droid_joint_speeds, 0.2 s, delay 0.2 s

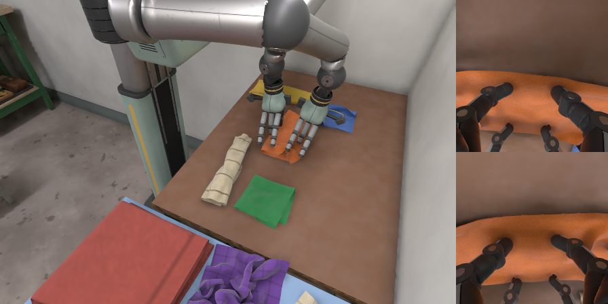R joints 93 -7 -119 76 -64 19 -96, 466 67 820, -17 -1 -99, 0 -100 1, 44, tips 0 -32 145, 23 103 129, 0 30 147, -23 102 129. L joints 95 14 -122 125 -65 -23 108, 374 68 819, 18 1 -98, 0 100 1, 43, tips 0 31 145, 23 -102 129, 0 -30 147, -23 -103 129. Torso joints 733. Base. Camera 565 -669 1429, -33 63 -70, 89 45 -2

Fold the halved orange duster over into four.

[-0.01, -0.01, 0.00, -0.01, 0.00, 0.00, 0.00, 0.65, 0.000, 0.000, 0.000, 0.000, 0.000, 0.000, 0.000, 0.000, 0.000, 0.000, 0.000, 0.000, -0.01, 0.00, 0.00, -0.01, 0.00, 0.00, -0.01, 0.65, 0.000, 0.000, 0.000, 0.000, 0.000, 0.000, 0.000, 0.000, 0.000, 0.000, 0.000, 0.000, 0.000, 0.000, 0.000, 0.00]
